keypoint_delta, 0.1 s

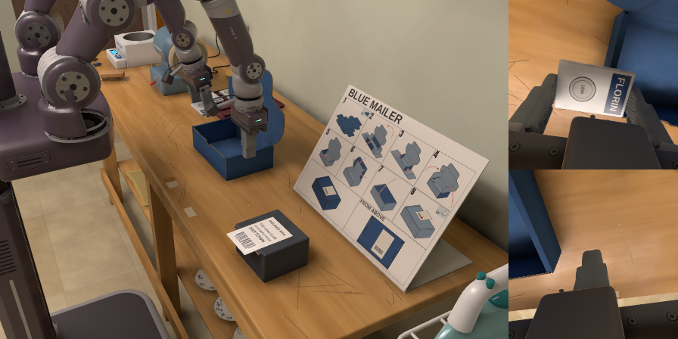R -11 609 1089, 1 100 1, 48 0 -87, 0. L -149 608 1365, 17 98 11, 51 1 -86, 81. Base. Camera 724, 0 52 86, 100 0 0

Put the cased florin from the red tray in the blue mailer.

R500500500499501498499500498 L526501456496499503508501492 B500500500
